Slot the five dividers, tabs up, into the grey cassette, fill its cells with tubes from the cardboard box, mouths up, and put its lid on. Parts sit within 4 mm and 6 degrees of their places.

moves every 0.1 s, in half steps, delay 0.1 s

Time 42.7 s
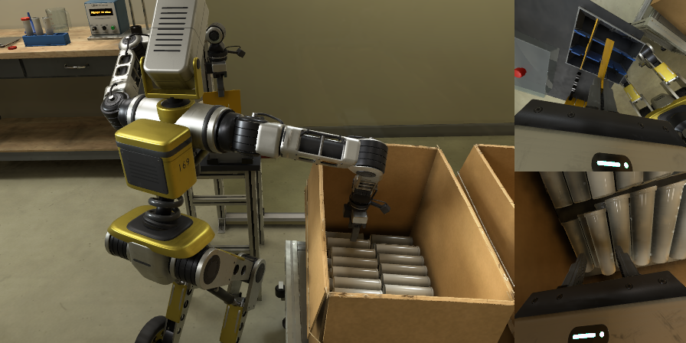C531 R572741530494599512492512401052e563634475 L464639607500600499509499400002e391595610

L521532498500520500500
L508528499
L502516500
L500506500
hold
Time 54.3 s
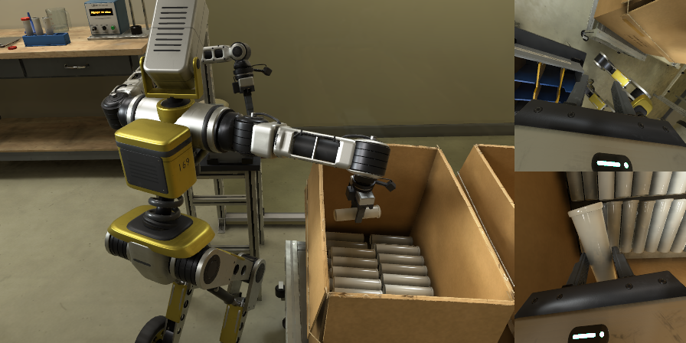C531 R573715524495599516515517403042e557624455 L492648578514592462512461409043e414609610

R511398439512440488500e437486420 L606456429449476487500e563532479
R512396441512438488500 L606456431449476487506e559540476
R510394443512436488500 L601456435449478487500e560538472
R505394450513434486500 L596456440453478488503e552532471
R491394470515430484500 L577464453463482491500
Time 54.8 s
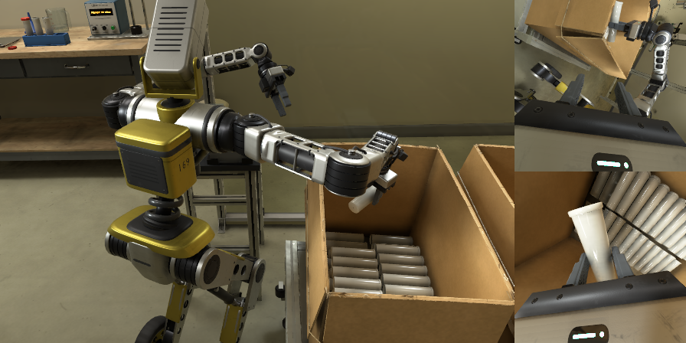C531 R576686507495596526567522430042e540620433 L520636559535562430521422441056e431617604

R475396494515426484500 L555476467473486493500
R455404523515426486500 L534486480483490495500
R441414548515426486500e520516512 L518492489
R433428567515430486500 L507496495496498497500
R427440579514438488500
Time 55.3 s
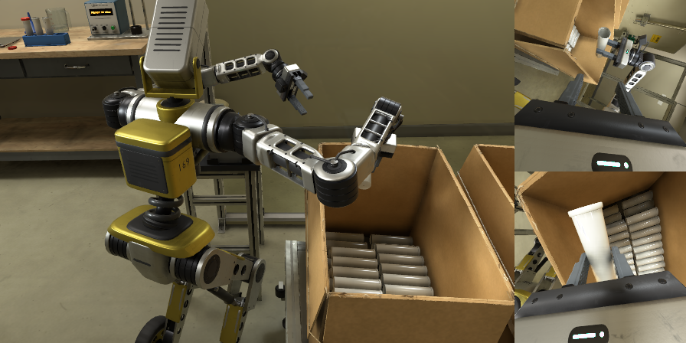C531 R566656510488593535599514498042e538623431 L534629551546543422522410463059e439622599

R427448580512444488500 L500502502
R432454575512448490500
R447464560509458494500
R462474542507470495500
R477484526505484497500 L500500500
